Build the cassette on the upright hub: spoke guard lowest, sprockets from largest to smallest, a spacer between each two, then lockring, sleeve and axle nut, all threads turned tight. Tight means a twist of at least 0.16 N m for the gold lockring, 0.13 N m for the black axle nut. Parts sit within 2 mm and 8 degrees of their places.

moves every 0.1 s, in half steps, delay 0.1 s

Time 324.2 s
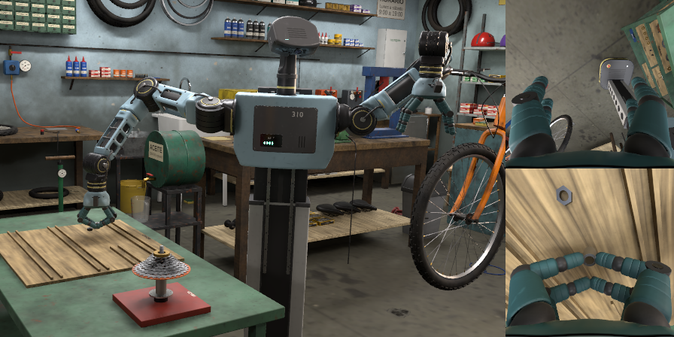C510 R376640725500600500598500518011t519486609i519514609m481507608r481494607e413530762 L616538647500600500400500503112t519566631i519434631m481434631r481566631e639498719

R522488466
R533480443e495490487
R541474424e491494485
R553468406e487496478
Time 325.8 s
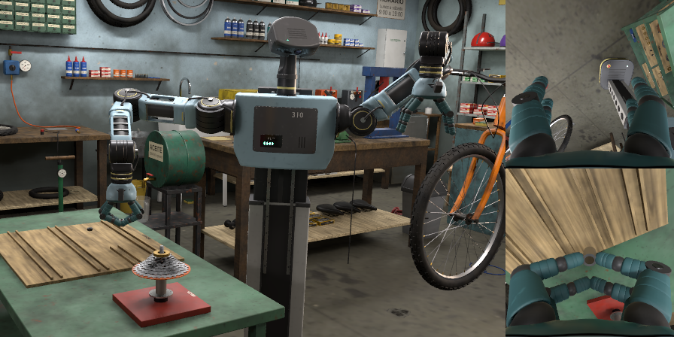C510 R412618658500600500598500518011t519486609i519514609m481507608r481494607e399539729 L616538647500600500400500503112t519566631i519434631m481434631r481566631e639499719

R567458381
R568458383
R568458383
R568458383e530524378
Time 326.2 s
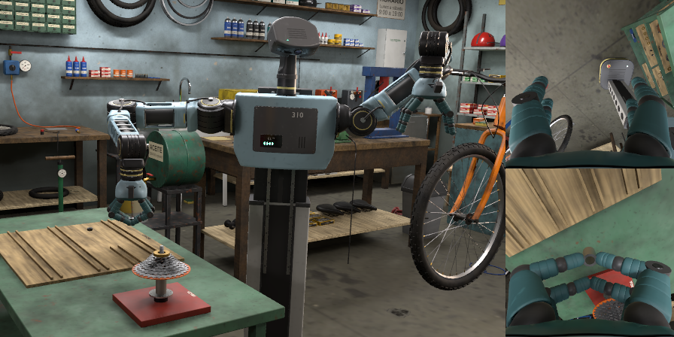C510 R423611638499600500598501518011t519487608i519514609m481507608r481494607e400546710 L616538647500600500400500503112t519566631i519434631m481434631r481566631e639499719

R567460381
R568466380
R567472378
R568480380
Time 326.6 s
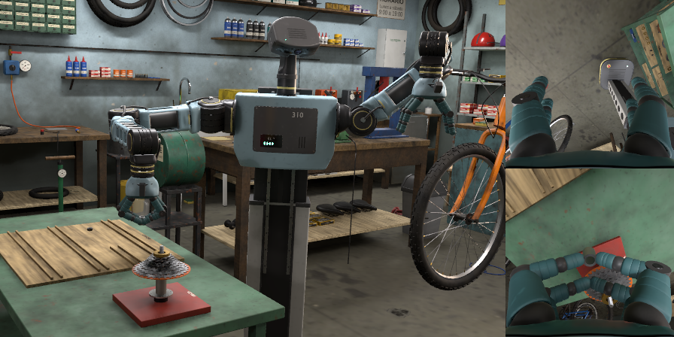C510 R434606617500600501598500518011t519487608i519514609m481507608r481494607e408549689 L616538647500600500400500503112t519566631i519434631m481434631r481566631e639499719

R566488384
R560494394
R553498406
R543506423497500502500
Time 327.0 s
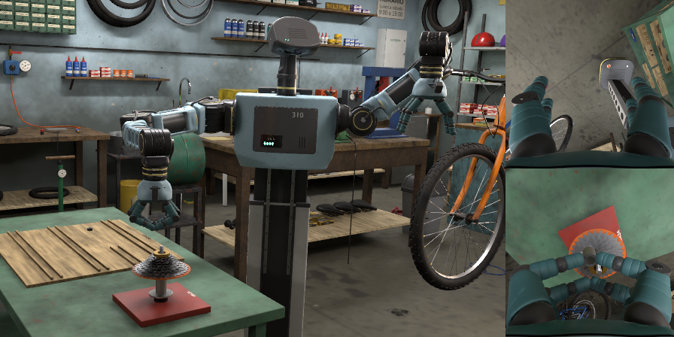C510 R445604598500600501598500518011t519487608i519514609m481507608r481494607e422550671 L616538647500600500400500503112t519566631i519434631m481434631r481566631e639499719

R533514438
R520524460t500502499i500495497
R510528478
R502524492
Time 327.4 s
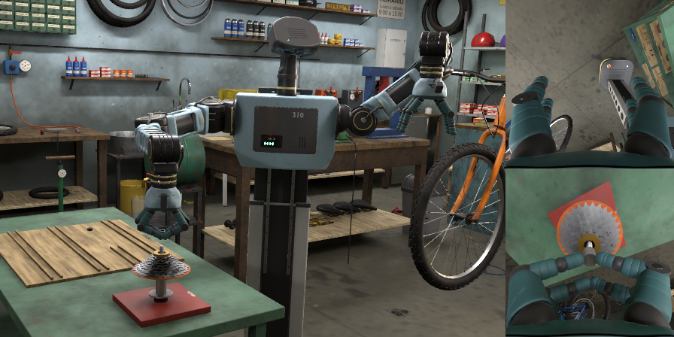C510 R449607590499600501598501518011t519487608i519514609m481507608r481494607e432551664 L617538647500600500400500503112t519566631i519434631m481434631r481566631e639499719

hold
hold
hold
hold
hold
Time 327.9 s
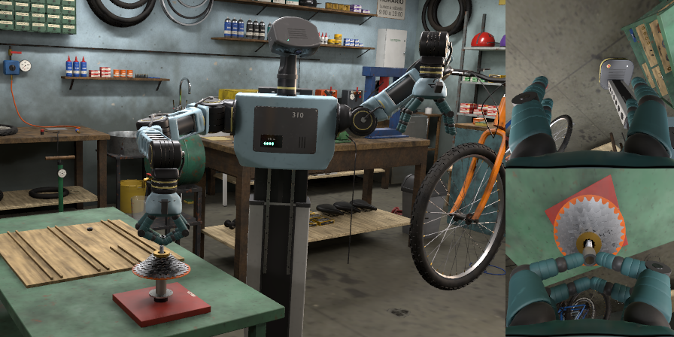C510 R449609589499600500598501518011t519487608i519514609m481507608r481494607e432551664 L617538647500600500400500503112t519566631i519434631m481434631r481566631e639499719

hold
R496498505
hold
hold
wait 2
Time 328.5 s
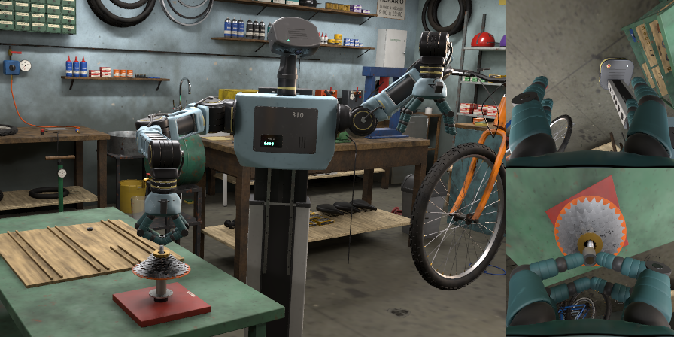C510 R449609590499600500598501518011t519487608i519514609m481507608r481494607e432551664 L616538647500600500400500503112t519566631i519434631m481434631r481566631e639499719

R499500503500500493500
R500502504503500486500
R500504504
R500506504502500492500
R499506503
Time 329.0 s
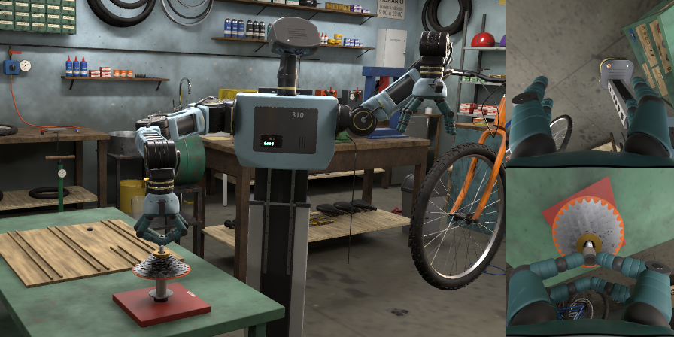C510 R449609590504600501598495518011t519487608i519514609m481507608r481494607e432552664 L616538647500600500400500503112t519566631i519434631m481434631r481566631e639499719

R499506503
R499506503
Rt500502500i500495496
R499502503
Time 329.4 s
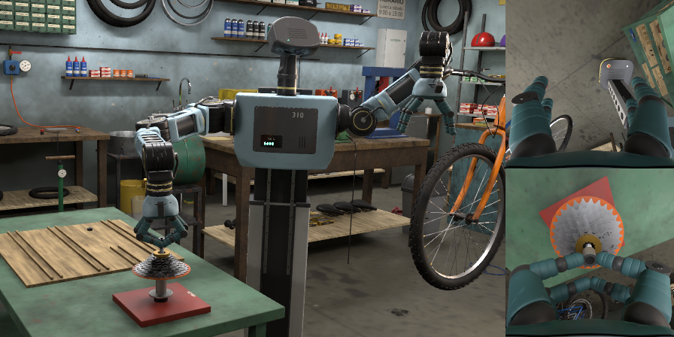C510 R449611590505600501598495518011t519487608i519514609m481507608r481494607e432552665 L617538647500600500400500503112t519566631i519434631m481434631r481566631e639499719

hold
hold
R501510502499500503500
R501520502500500507500
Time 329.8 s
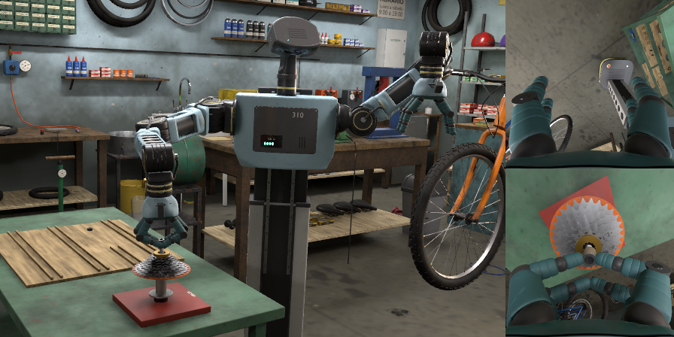C510 R449611590505600501598495518011t519486609i519513608m481507608r481494607e432553665 L616538647500600500400500503112t519566631i519434631m481434631r481566631e639499719

R499526503499500510500
R499526503499500510500i500497498m500498499r500502499
R499518503t500501500i500499500m500499500r500501500
Rt500499500i500501500m500501500r500499500
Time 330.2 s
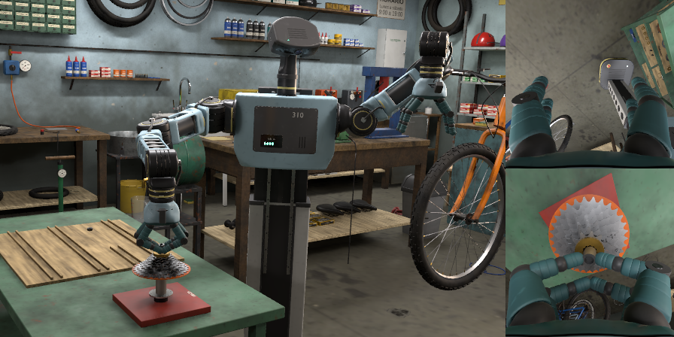C510 R449615590500600501598500518011t519486609i519513608m481507608r481494608e433554664 L617538647500600500400500503112t519566631i519434631m481434631r481566631e639499719

Rt500497500i500503500m500503500r500497500
Rt500495500i500505500m500505500r500495500
Rt500494500i500506500m500509501r500490501
Rt500496500i500502500m500508501
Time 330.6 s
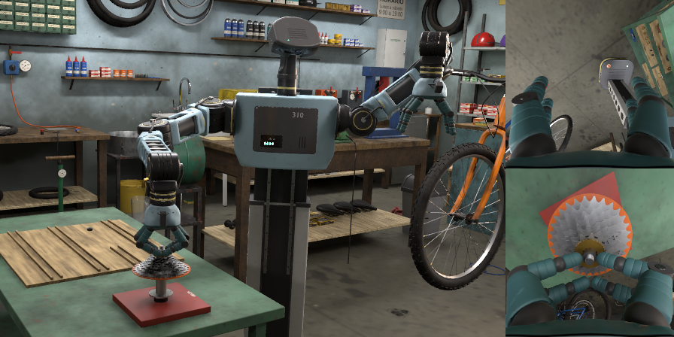C510 R449616590500600501598500518019t519482609i519517609m481510608r481490608e433554664 L617538647500600500400500503112t519566631i519434631m481434631r481566631e639499719

hold
Rm500503500r500497500
hold
hold
R499480503
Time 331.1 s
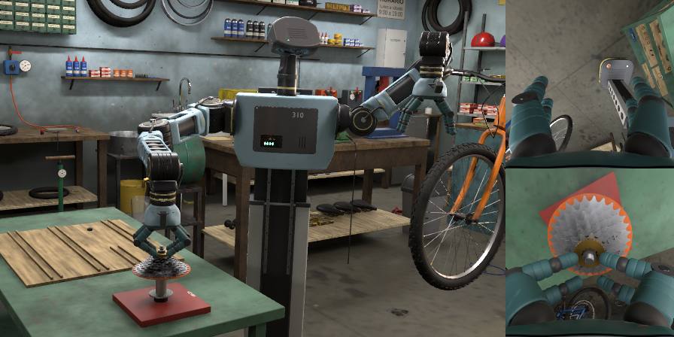C510 R449616590500600501598500518023t519479609i519519609m481517609r481483609e433554664 L617538647500600500400500503112t519566631i519434631m481434631r481566631e639499719

R499462503i500501500m500502500r500498500
R497442507498496501500t500502500
R495434512500492500500m500501500r500499500
R488436523500490500500
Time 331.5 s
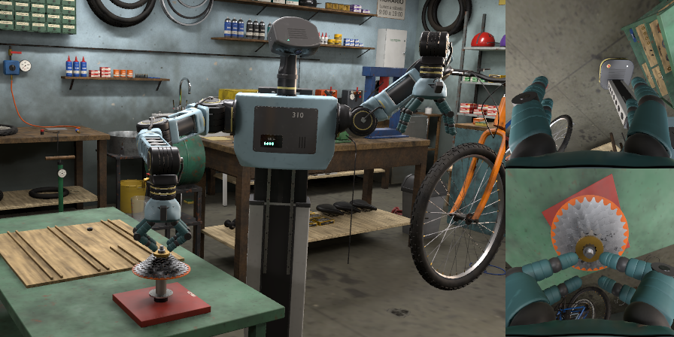C510 R449610590499600500598501519023t519480609i519519609m481519609r481481609e431551665 L617538647500600500400500503112t519566631i519434631m481434631r481566631e639499719

R483446534500490500500
R473464549500490500500
R466478564502490499500
R456492582502486499500
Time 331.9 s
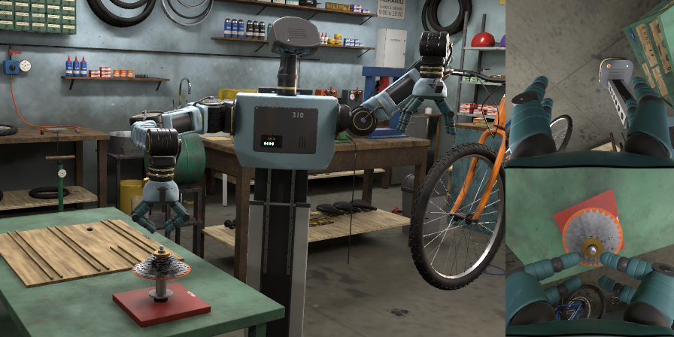C510 R446601595499600500597501525022t519481609i519519609m481519609r481481609e423549670 L617538647500600500400500503112t519566631i519434631m481434631r481566631e639499719

R449498598502484499500
R441502612502482499500
R437506621502482499500
R436510624502480499500
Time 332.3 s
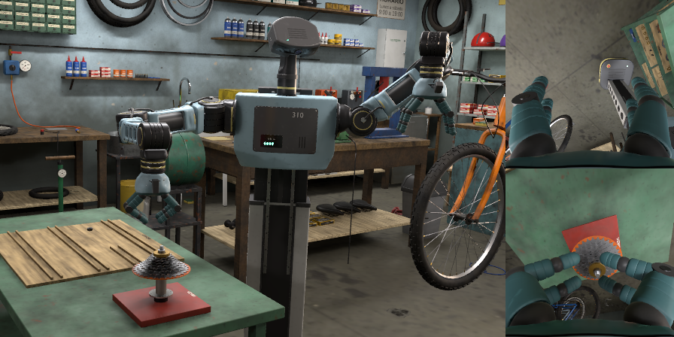C510 R436601614499600499594501535022t519481609i519519609m481519609r481481609e409549686 L616538647500600500400500503112t519566631i519434631m481434631r481566631e639499719

R436516624503480501500
R436524624504480500500
R435530622504480500500
R435532622503480498500
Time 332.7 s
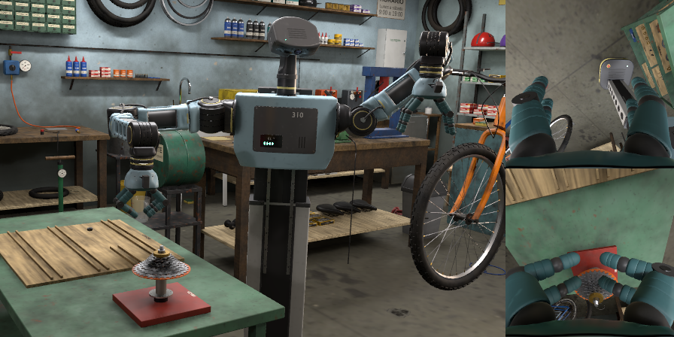C510 R427604631499600499590501544022t519481609i519519609m481519609r481481609e401546706 L616538647500600500400500503112t519566631i519434631m481434631r481566631e639499719

R435532622502480499500
R436532624502480499500
R438532623502480499500e503466619
R438532623502480499500e514466617
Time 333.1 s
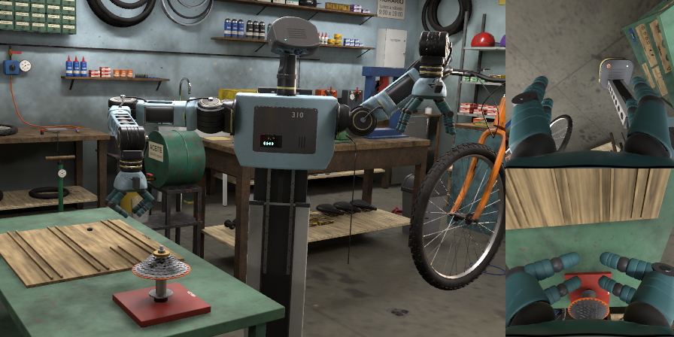C510 R416609652499600500584501554022t519481609i519519609m481519609r481481609e399539727 L616538647500600500400500503112t519566631i519434631m481434631r481566631e639499719

R439530620502480499500e522468611
R439532620502480499500e529466604
R439532620502480499500e535466598
R439532620500480500500
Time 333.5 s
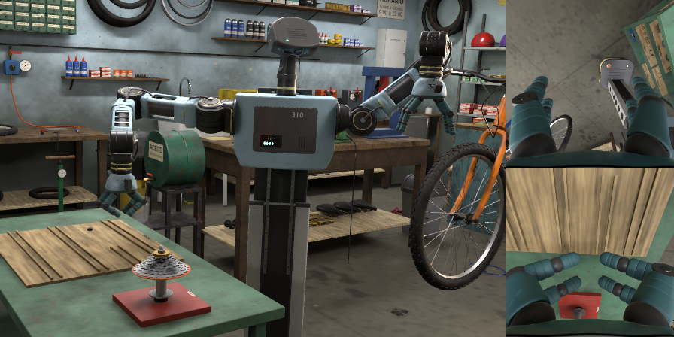C510 R406615671500600500577500564022t519481609i519519609m481519609r481481609e403534746 L616538647500600500400500503112t519566631i519434631m481434631r481566631e639499718

R436530619500480500500
R436530619501480502500
R436530619501480502500e543476565
R437530621501480502500e543486561
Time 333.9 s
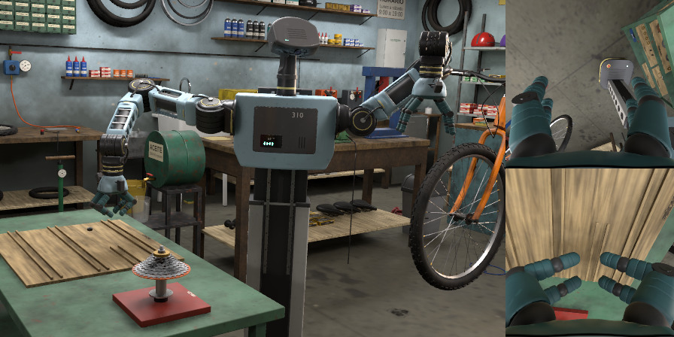C510 R395620691500600500569500572022t519481609i519519609m481519609r481481609e410529758 L616538647500600500400500503112t519566631i519434631m481434631r481566631e639499718

R439532620500480500500
R439532620500480500500
R439532620500480500500
R439530620503480501500
